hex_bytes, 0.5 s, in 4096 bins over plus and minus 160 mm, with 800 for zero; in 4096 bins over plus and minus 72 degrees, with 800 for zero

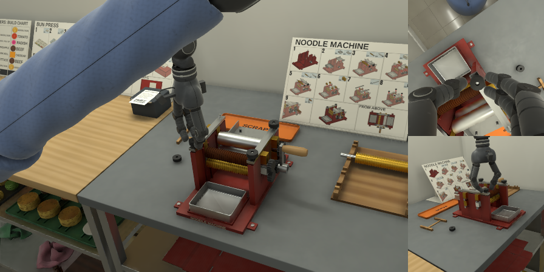R -90 573 930, 0 100 1, -44 -1 90, 33, tips 0 -28 176, 15 27 178, -15 27 178. Base. Camera 760, -6 52 85, 99 11 0

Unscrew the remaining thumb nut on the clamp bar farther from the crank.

8158188157FF7FBD99D6D8008338018007C88008007C1801800800800
